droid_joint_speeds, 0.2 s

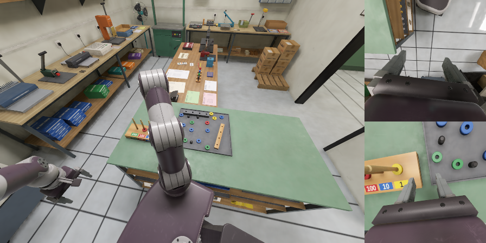R joints 47 25 24 130 -153 20 0, 257 -453 98, 11 -35 -93, -96 -26 -1, 52. L joints -25 29 5 100 0 45 31, 434 13 212, 0 0 -100, -11 99 0, 94. Torso joints 752. Base. Head -65 50. Camera -25 -71 803, 27 -58 -77, -90 -43 0

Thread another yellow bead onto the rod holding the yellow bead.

[0.81, -0.10, 0.26, -0.34, -0.77, -0.17, -0.10, 0.45, 0.01, 0.04, -0.08, 0.05, 0.00, 0.00, -0.01, 0.00, -0.002, 0.000, 0.000, 0.00, 0.00, 0.00]
